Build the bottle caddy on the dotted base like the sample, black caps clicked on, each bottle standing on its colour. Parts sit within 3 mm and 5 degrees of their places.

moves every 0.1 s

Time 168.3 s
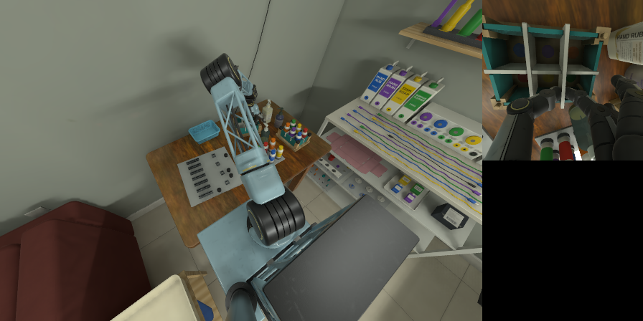C555 R520713486513599504596487525000t500488675i530594676m500510678r470594676e483575395

R500506500
R500506500
R500506499
R500505499
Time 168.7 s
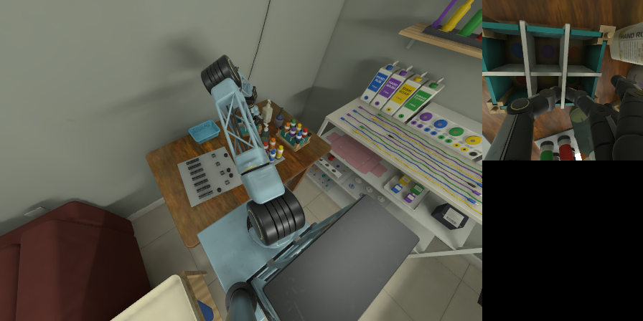C555 R520715486513599504596487525000t500488675i530594676m500510678r470594676e483577395

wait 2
Rt500526486m500457471
Rt500509496m500484492
Rt500499500m500499500
Rm500500499
Rm500500499
Rt500499500
Rt500497500i500502499m500502500r500502499
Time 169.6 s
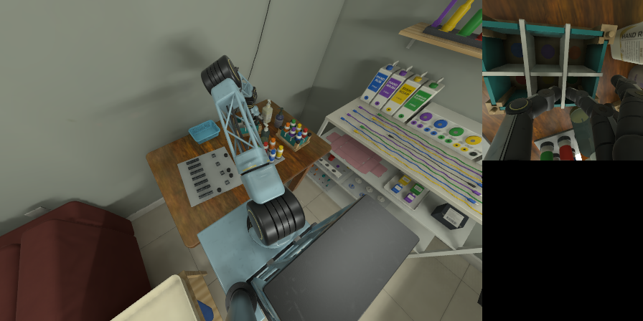C555 R520715486513599504596487525003t500486675i530594676m500513678r470594676e483577395

Rt500494500i500511495m500506500r500511494
Rt500493500i500516491m500506500r500517491
Rt500496500i500520488m500503500r500517490
R500498500t500499500i500518488r500515490
